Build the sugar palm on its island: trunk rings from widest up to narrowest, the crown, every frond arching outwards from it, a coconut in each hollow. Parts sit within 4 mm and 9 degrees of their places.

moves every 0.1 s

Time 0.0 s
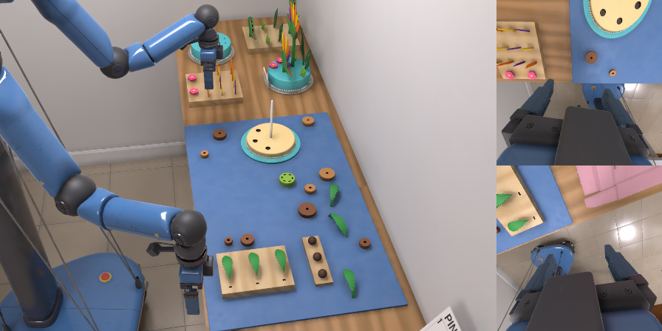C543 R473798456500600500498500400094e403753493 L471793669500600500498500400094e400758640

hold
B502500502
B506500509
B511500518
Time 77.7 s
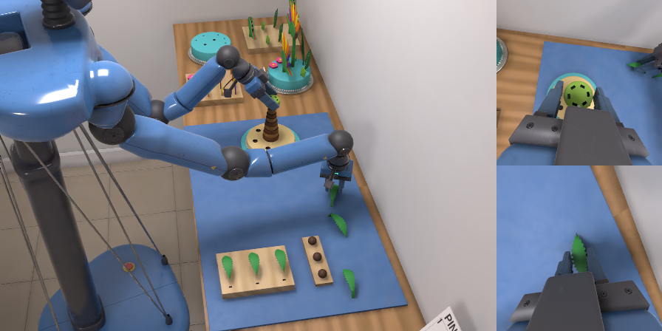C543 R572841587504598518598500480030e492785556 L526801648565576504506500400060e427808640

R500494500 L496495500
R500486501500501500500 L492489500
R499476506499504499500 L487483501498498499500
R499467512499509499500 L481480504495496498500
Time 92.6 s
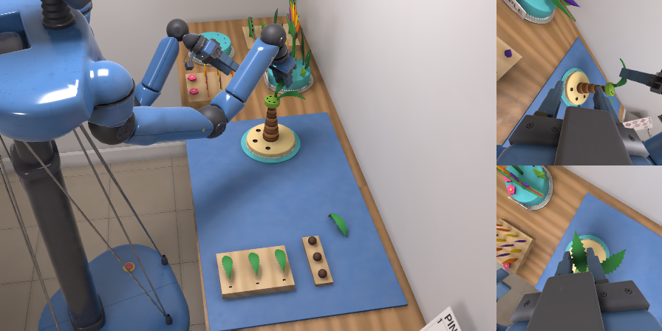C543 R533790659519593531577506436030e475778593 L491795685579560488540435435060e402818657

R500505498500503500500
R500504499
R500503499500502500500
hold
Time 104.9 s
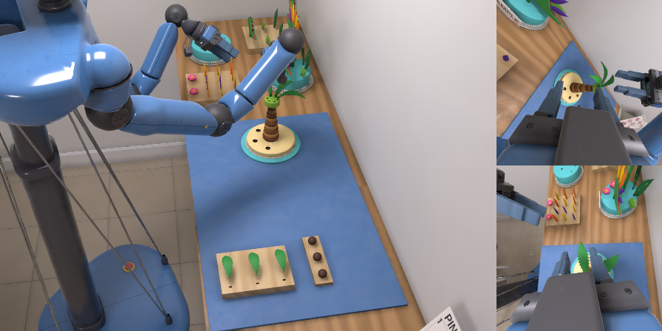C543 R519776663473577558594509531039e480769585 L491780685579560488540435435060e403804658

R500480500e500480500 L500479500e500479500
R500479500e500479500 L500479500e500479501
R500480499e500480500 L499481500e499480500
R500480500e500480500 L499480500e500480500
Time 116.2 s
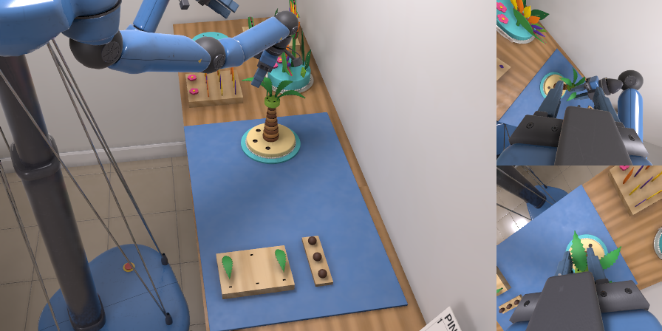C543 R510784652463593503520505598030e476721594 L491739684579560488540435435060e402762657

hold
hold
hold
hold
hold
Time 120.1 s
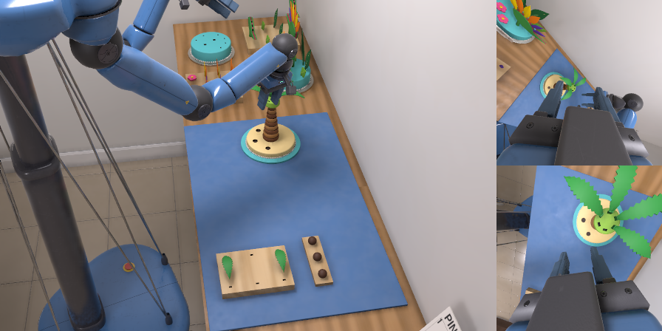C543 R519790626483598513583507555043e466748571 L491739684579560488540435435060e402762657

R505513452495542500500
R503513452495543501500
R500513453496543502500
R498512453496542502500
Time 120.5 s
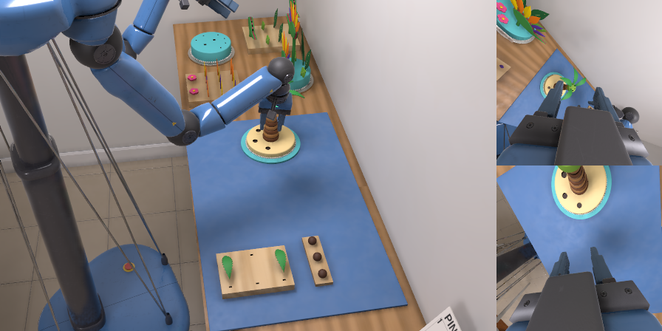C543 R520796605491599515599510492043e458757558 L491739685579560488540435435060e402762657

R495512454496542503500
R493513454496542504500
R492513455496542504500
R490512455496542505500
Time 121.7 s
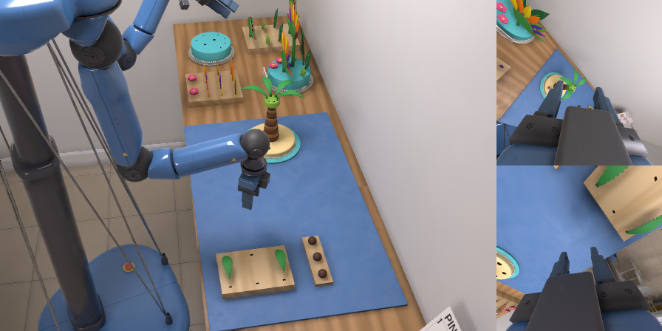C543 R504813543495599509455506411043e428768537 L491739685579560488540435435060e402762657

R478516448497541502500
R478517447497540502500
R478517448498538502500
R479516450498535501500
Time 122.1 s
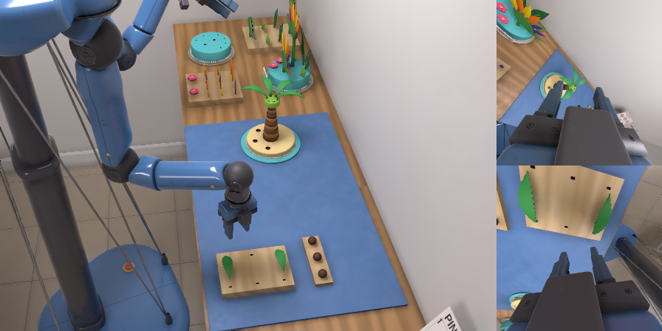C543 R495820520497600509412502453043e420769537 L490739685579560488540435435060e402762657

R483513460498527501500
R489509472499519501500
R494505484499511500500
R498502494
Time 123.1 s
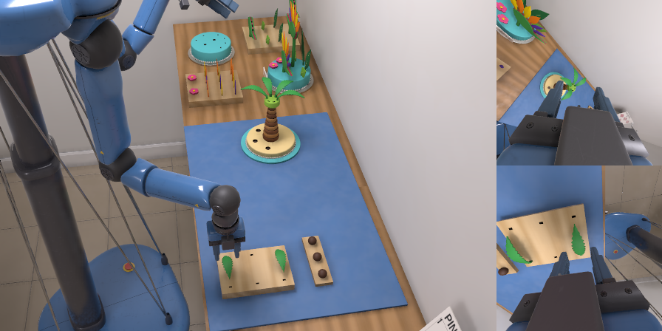C543 R489825506499600508401500483043e418769537 L491739685579560488540435435060e402762657

R500507500
R500510501
R500512501
R500513500
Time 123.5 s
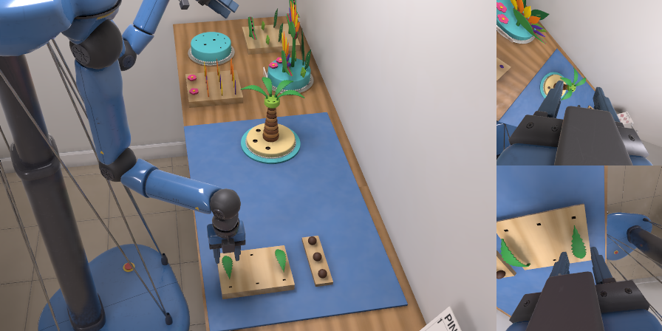C543 R489828507499600508401500483043e418769537 L491739685579560488540435435060e402762657

R500513500499501500496
R500510500
R500507500500500500500
R500504500
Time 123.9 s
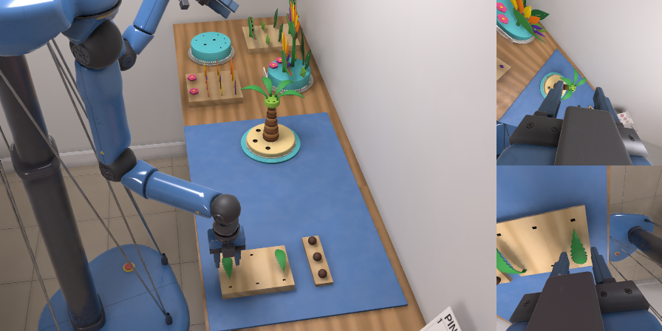C543 R489834507499600507401500484041e418769537 L491739685579560488540435435060e402762657

R500501500500500500496
hold
R500500500500500500496
hold
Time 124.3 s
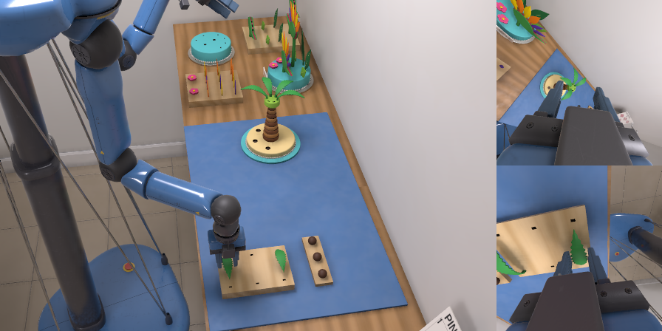C543 R489834507499600507401500484033e418769537 L491739685579560488540435435060e402762657

R500500500500500500496
hold
R500499499500500500496
hold
R500494499
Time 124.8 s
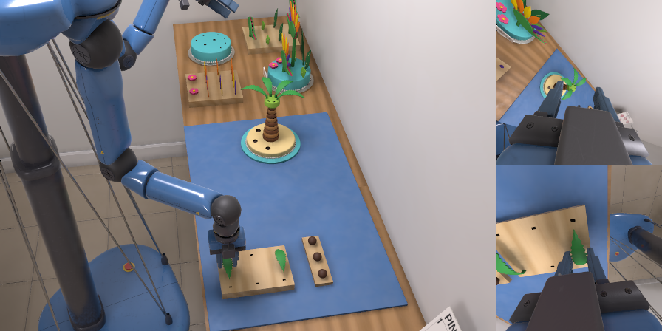C543 R489834507499600507401500484030e418769537 L491739685579560488540435435060e402762657

R500488499
R501486502
R503487507
R506485519500499500500
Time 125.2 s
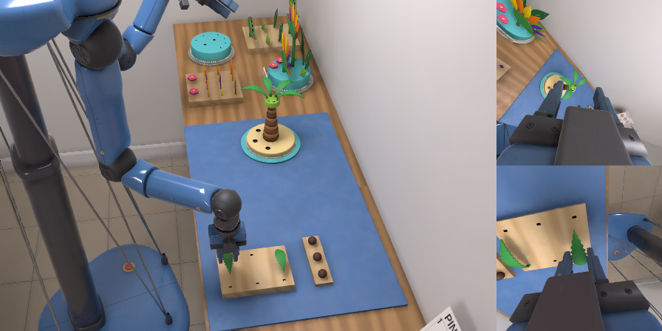C543 R490829508499600507401500484030e418769537 L490739685579560488540435435060e402762657

R510483532500498499500
R514481542
R517480548500499499500
R518479551500498498500
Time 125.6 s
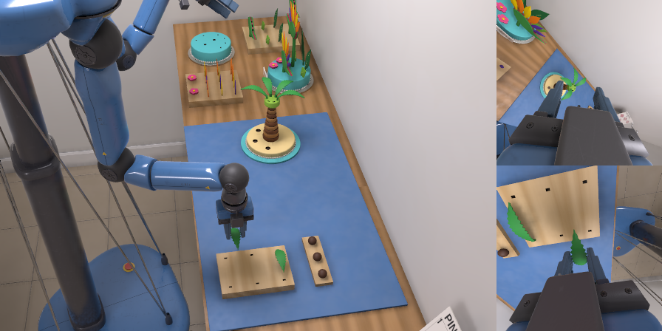C543 R495822522500600506402501482030e418769537 L490739685579560488540435435060e402762657

R517480553501498498500
R517481552501498498500
R518481552500498498500
R518481553500498499500
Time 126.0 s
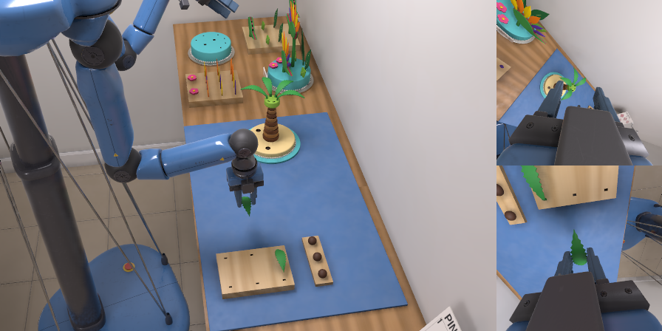C543 R503812548503600505402504478030e423769537 L490739685579560488540435435060e402762657

R518481553500498499500
R518481553500498498500
R517481553
R517481553500498499500
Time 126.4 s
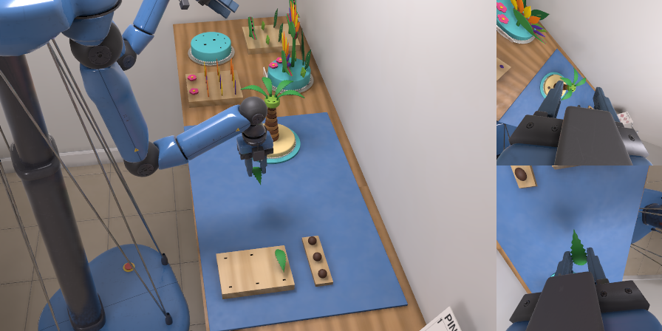C543 R509805568505600504403505476030e435767542 L491739685579560488540435435060e402762657

R517481553500497499500
R517481552500498499500
R517481552500498499500
R516481553499498499500
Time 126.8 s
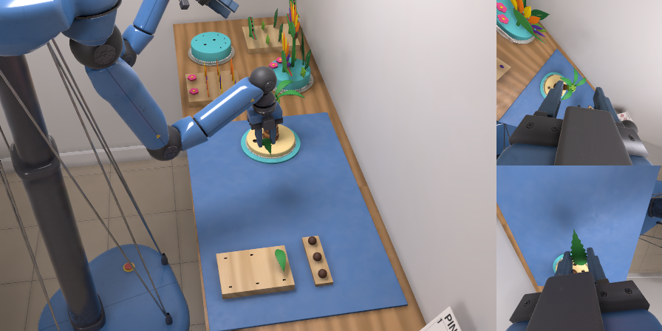C543 R518796594506600503404506472030e449762554 L491739685579560488540435435060e402762657

R515481553499498500500
R514481552498498501500
R513481551497499503500
R512483551496499504500
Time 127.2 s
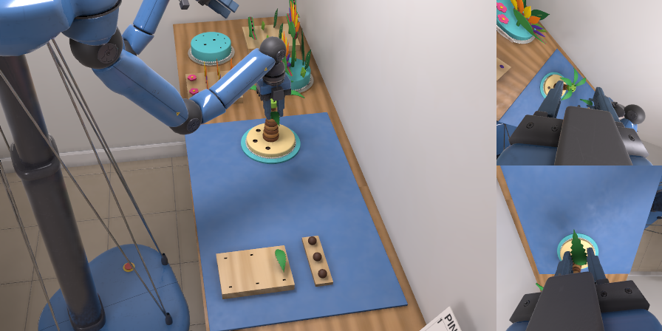C543 R523789614504600500405504470030e462751570 L491739685579560488540435435060e402762657

R511486549495498505500
R508492540496499505500
R505498528497500504500
R502501515499500503500
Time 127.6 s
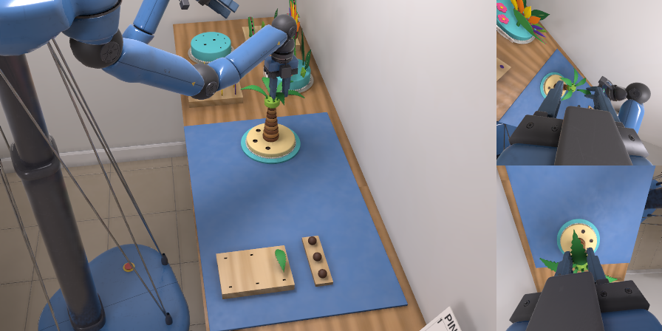C543 R527784635496600492405494469030e472735585 L491739685579560488540435436060e402762657

R500500504500499501500
R500500499
hold
hold
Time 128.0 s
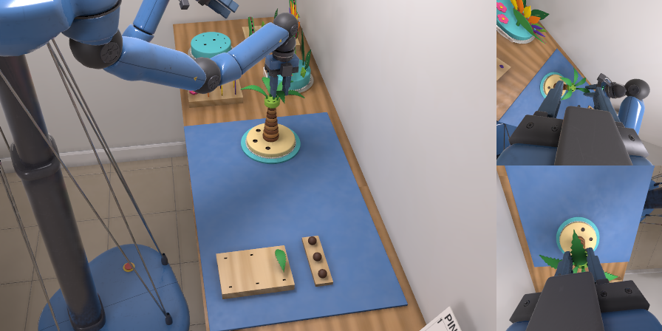C543 R528785636495600492406493468030e473733586 L490739684579560488540435435060e402762657

hold
hold
R499501499500502498500
R499502498500502497500
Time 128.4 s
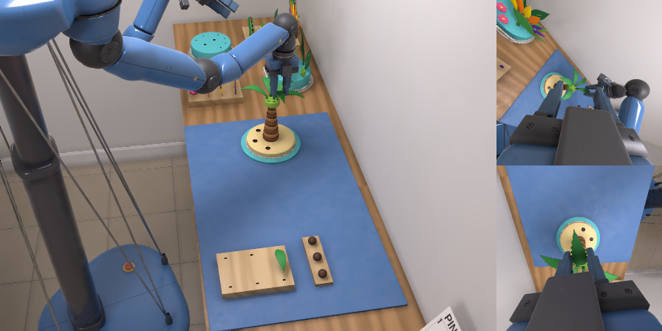C543 R528785636496600492405494469030e472734586 L491739685579560488540435435060e402762657

R498503499500502498500
R499503500500501498500
R499504499
R499504499
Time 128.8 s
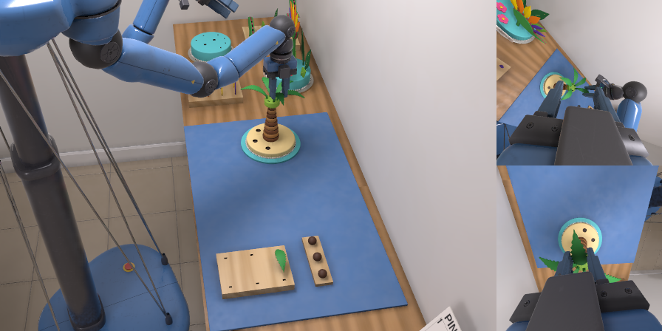C543 R527786636499600492405497470030e470736585 L490739685579560488540435435060e402762657

R500505500
R500506500
R500505500500499500500
R501505500500498500500
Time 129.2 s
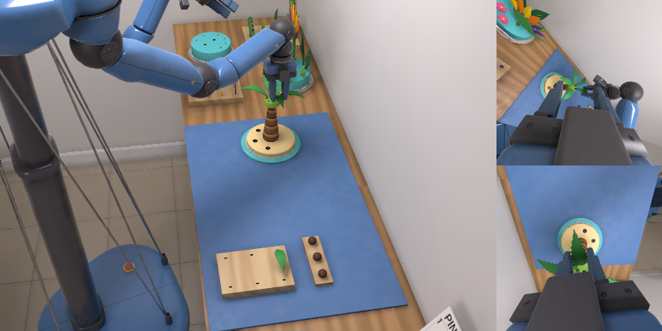C543 R527789636499600492405496470030e470736585 L491739685579560488540435435060e402762657

R501504501500498500500
hold
R500501500500499500500
hold
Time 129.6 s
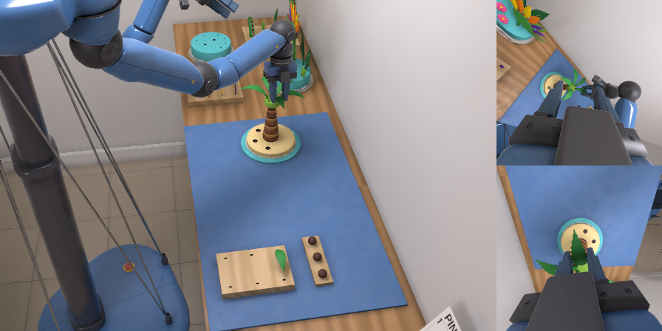C543 R528790636499600492405496468030e471735585 L491739685579560488540435435060e402762657

hold
hold
R500500500500500500510
R500500500500500500509
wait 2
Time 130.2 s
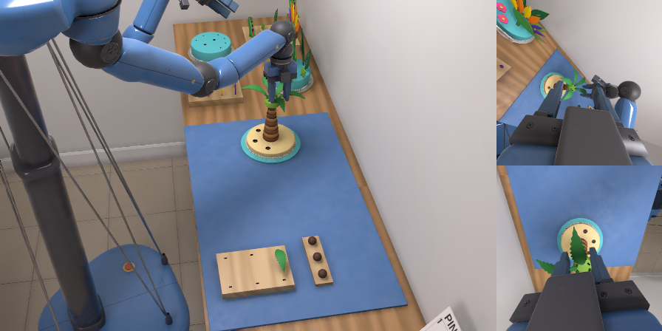C543 R528790636499600492406496467039e471735585 L491739685579560488540435435060e402762657

hold
hold
R499496500
R499490500
R500487497501498500500
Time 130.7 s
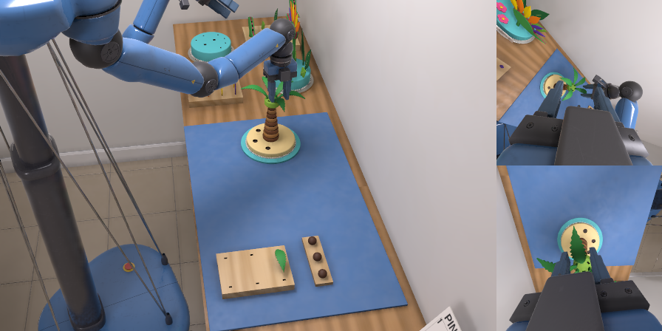C543 R528788636499600492406496467039e471735585 L491739685579560488540435435060e402762657

R501489491503494500500
R502492479505486500504
R503494464508476500500
R502500453509468500500
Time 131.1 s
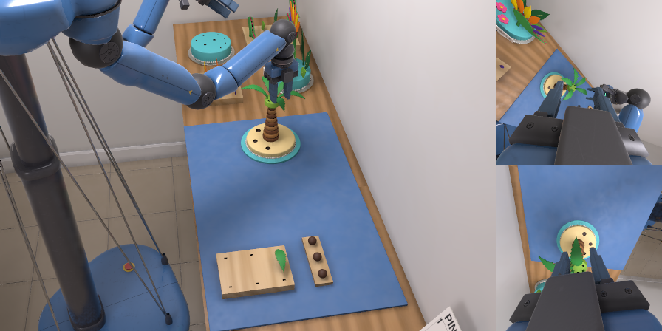C543 R528785630500600498412499453039e468743577 L491739685579560488540435436060e402762657

R501508446509464499500
R500513445509463499500
R499517446508462498500
R499519447508463496500
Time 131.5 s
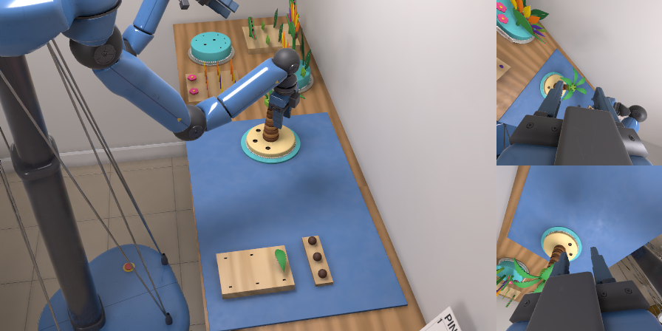C543 R529788607499599512449510415043e462755559 L491739684579560488540435435060e402762657

R498520447508463495500
R498520447508463494500
R498520447508464493500
R498520447508464492500
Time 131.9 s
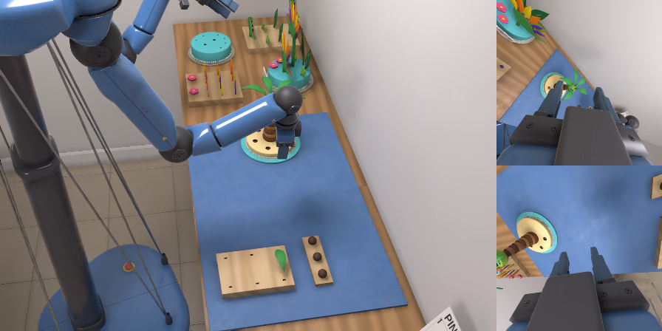C543 R528798580497597525509525404043e455761546 L490739685579560488540435435060e402762657

R498521447508464491500
R498521447509464490500
R498521448509465489500
R498520447509465487500
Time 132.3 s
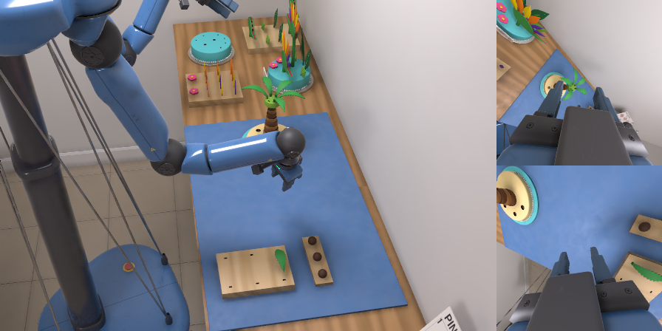C543 R527806560494593535555532423043e451763536 L490739685579560488540435435060e402762657

R498520447509465486500
R498520447509466486500
R498520447510467485500
R498520448510468484500
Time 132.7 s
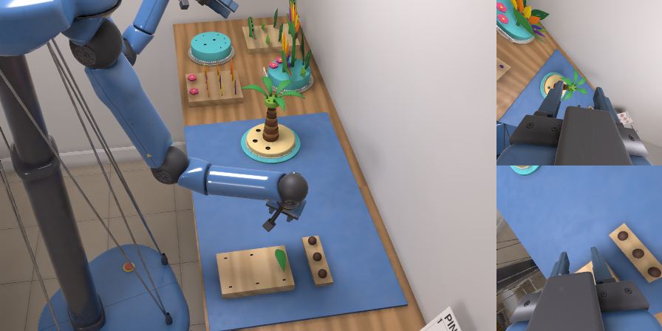C543 R527817533492588547593523472043e454761527 L490739685579560488540435435060e402762657

R498519450509469483500
R499515458508474485500
R499511469505481489500
R499507481503488492500
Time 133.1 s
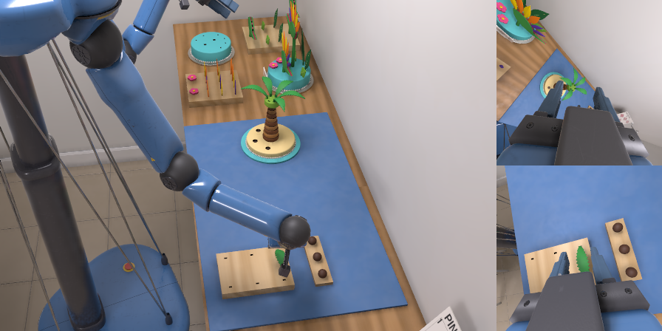C543 R526824515490583555599504512043e461756516 L491739684579560488540435435060e402762657

R499503492
R499500498500498499500
hold
hold
